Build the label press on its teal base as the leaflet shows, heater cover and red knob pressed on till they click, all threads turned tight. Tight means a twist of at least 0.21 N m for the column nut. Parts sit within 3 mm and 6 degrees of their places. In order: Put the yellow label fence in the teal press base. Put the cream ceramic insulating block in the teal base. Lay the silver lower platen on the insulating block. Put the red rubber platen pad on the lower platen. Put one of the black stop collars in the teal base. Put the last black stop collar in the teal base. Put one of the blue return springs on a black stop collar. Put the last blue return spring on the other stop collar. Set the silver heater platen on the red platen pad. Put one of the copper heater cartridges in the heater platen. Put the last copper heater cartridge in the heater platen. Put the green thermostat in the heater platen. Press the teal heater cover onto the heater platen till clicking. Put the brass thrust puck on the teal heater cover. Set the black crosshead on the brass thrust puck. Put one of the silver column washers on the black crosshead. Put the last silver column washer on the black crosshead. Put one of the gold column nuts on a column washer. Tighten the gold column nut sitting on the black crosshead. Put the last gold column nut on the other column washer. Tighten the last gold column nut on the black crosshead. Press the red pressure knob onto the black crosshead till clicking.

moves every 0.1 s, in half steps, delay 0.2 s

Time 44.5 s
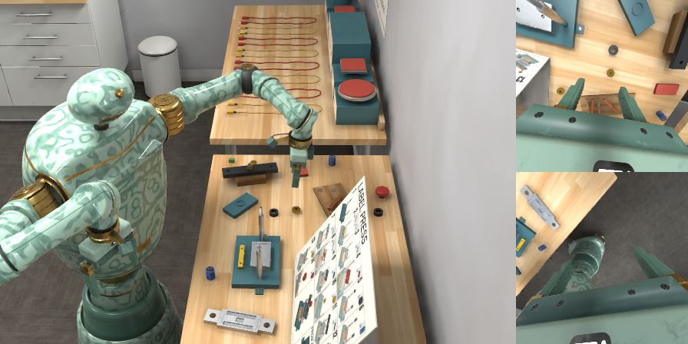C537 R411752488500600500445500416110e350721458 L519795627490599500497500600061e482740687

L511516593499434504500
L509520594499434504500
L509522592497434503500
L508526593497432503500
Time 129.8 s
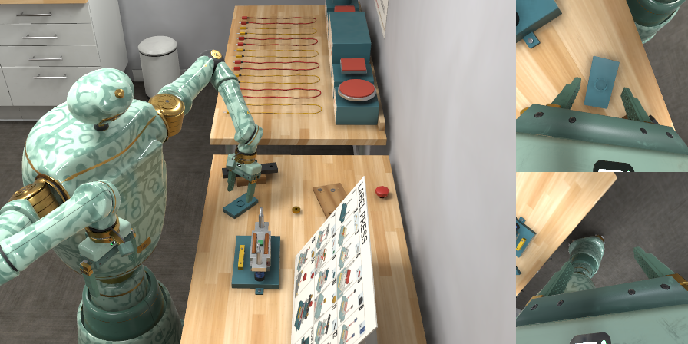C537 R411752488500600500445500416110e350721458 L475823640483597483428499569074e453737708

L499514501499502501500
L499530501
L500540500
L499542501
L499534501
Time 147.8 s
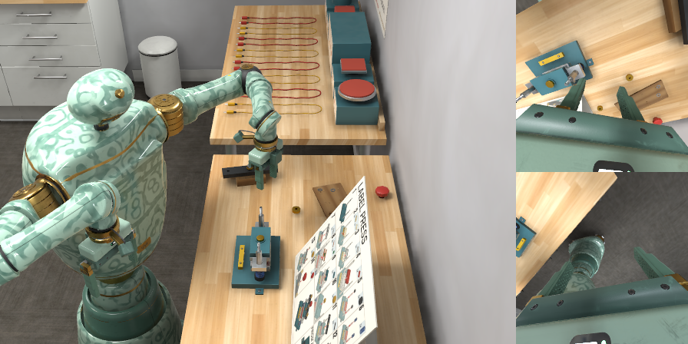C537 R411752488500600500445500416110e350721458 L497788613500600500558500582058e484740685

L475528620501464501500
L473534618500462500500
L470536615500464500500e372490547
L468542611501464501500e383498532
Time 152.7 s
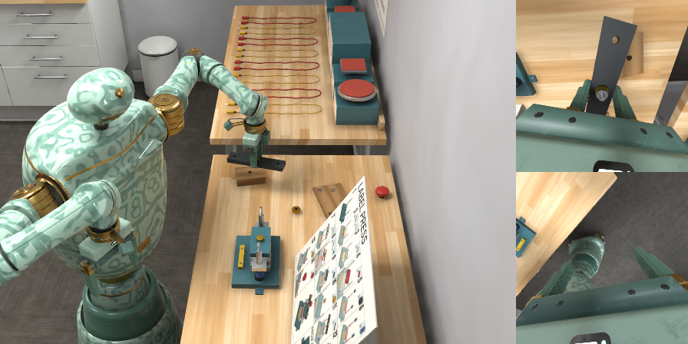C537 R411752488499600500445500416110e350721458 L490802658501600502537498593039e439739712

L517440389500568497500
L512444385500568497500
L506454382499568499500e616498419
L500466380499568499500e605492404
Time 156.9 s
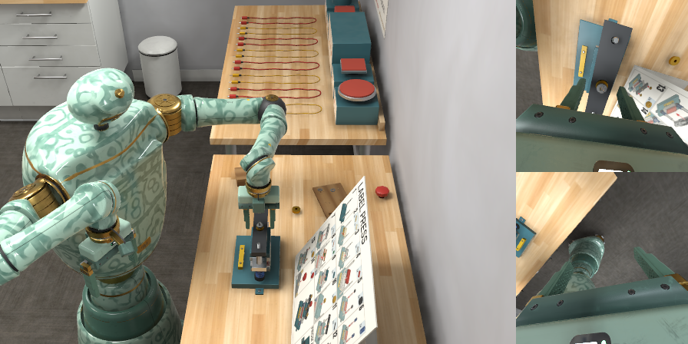C537 R411752488499600500445500416110e350721458 L491796575500600499600500500057e501745648

L562450574500436500500
L570472584500436500500
L574492591500434500500
L573510592500434500500
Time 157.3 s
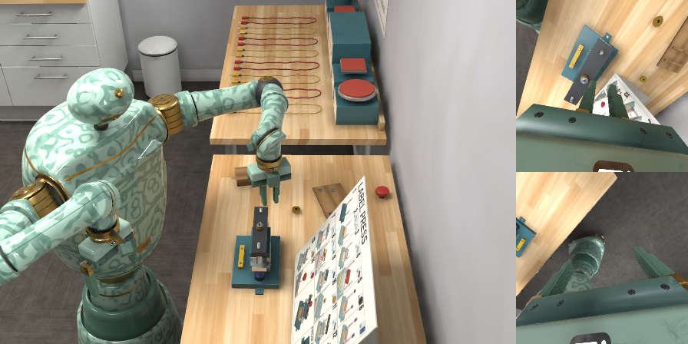C537 R411752488500600500445500416110e350721458 L501782586500600499593500538022e498735659

L569522591500434500500
L566534588501436501500
L564542587503436500500
L561550587501434499500
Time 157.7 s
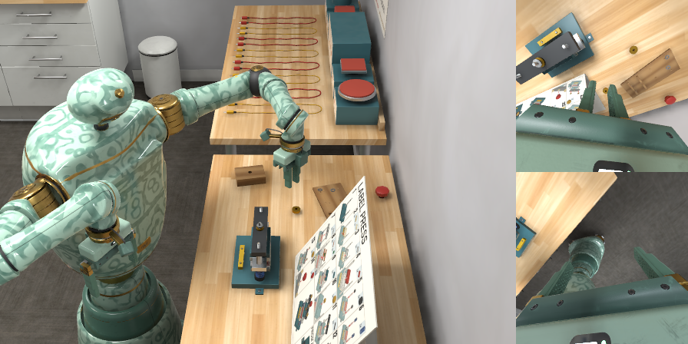C537 R411752488500600500445500416110e350721458 L517783606500600499563501578022e491736674

L560556586501434499500
L557560583501434499500
L556562582500434500500
L554564581499436499500
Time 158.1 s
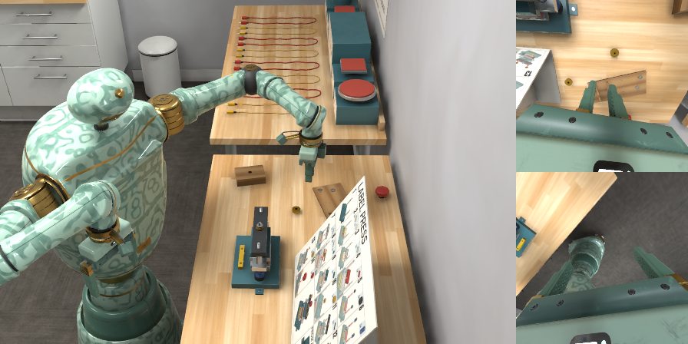C537 R411752488500600500445500416110e350721458 L531794625499600500517500599022e486739682

L553568579500436497500
L550568577501436499500
L545564570501442499500
L540556557501452499500
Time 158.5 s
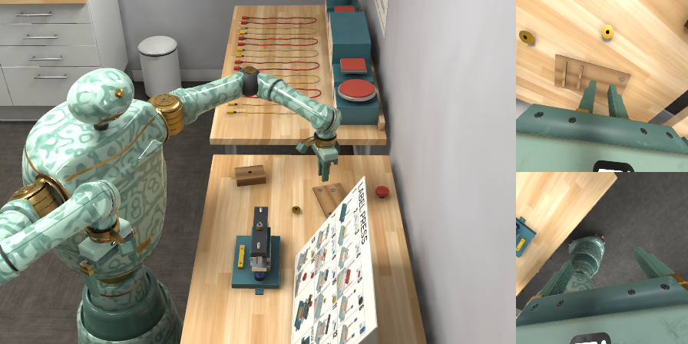C537 R411752488500600500445500416110e350721458 L543809643499600500467500594022e484743685

L526542540501464499500
L515528522500478497500
L508514509500490497500
hold
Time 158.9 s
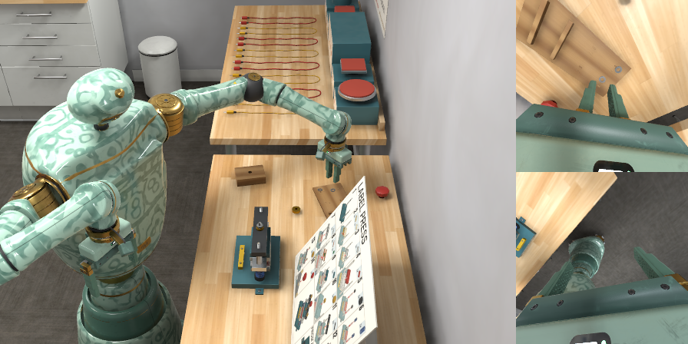C537 R411752488500600500445500416110e350721458 L551821656499600500434499576022e486746682

L499500499
hold
L500502500
L497516500
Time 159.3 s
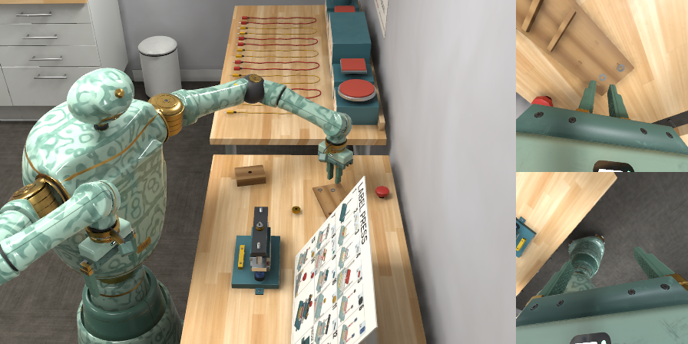C537 R411752488500600500445500416110e350721458 L552823657500600500431500572022e487747681

L496530499
L497540500
L500542500
L500532500
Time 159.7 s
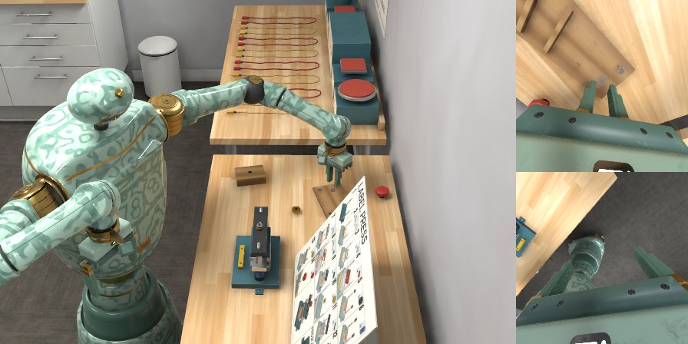C537 R411752488500600500445500416110e350721458 L552826657500600500431500573022e487748681

L499522499
hold
L499504501501500501489
hold
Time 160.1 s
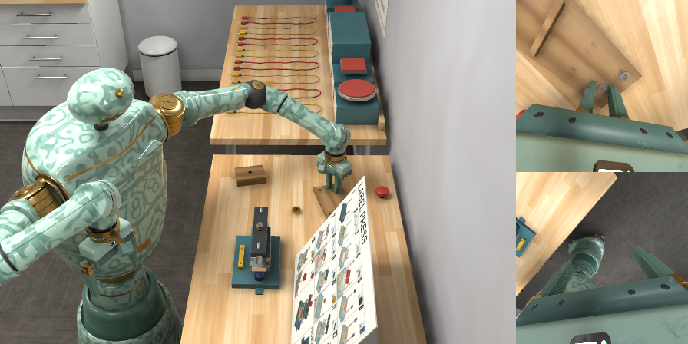C537 R411752488500600500445500416110e350721458 L552833657500600500431500573023e488751679

hold
hold
hold
hold
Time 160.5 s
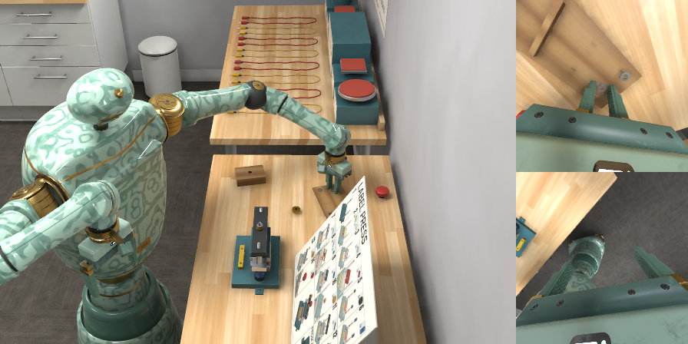C537 R411752488500600500445500416110e350721458 L552834657499600501431499573022e488751678

hold
hold
L499484501500500500497
L496462496500502500500
L475446474500504500500
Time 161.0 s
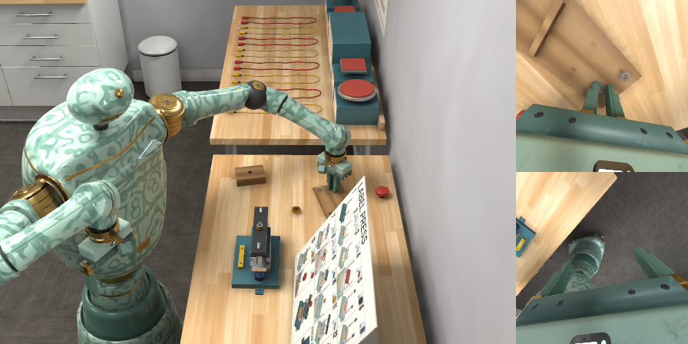C537 R411752488500600500445500416110e350721458 L552834657499600501431499573014e488751678

L451440450500510500500
L434438433500530500500
L425436422499548501500
L423434421500554503500
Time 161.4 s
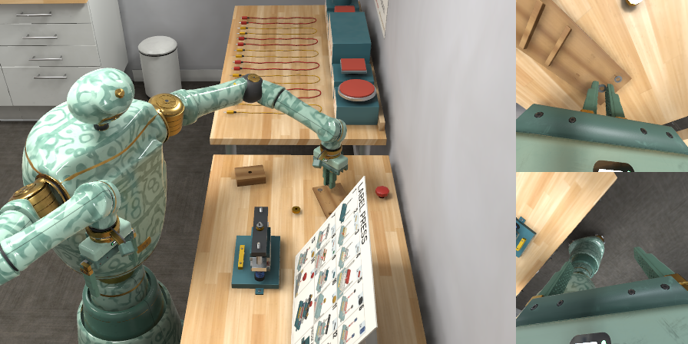C537 R411752488499600500445500416110e350721458 L547823652501600501434499575014e485746684

L422430422500556503500
L421428424501556501500
L422430425501554501500e507482495
L421434424500554503500
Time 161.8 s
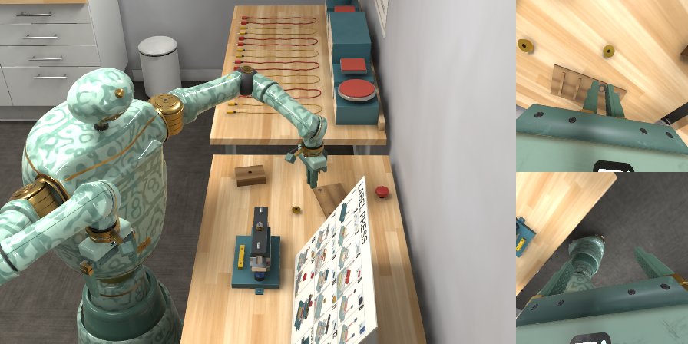C537 R411752488499600500445500416110e350721458 L530809635501600501467500595014e481743688

L418440418500556503500
L416454414501558501500
L417470410500556500500
L423486412499550501500
